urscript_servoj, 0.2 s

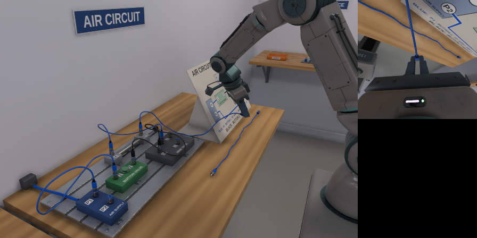R joints 0 27 -27 106 -14 61 -55, 433 -241 113, -34 -29 -89, 61 -79 2, 11. Torso joints 484. Base. Camera 185 715 516, 44 -80 -41, -87 -49 0
servoj([0.0083, 0.4725, -0.4662, 1.8520, -0.2491, 1.0722, -0.9644])
rq_move(230)
set_torso([0.484])
set_base([0.000, 0.000, 0.0000])

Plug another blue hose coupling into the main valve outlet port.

servoj([0.0334, 0.4211, -0.4427, 1.7901, -0.1290, 1.1388, -0.9445])
rq_move(255)
set_base([0.000, 0.000, -0.0001])
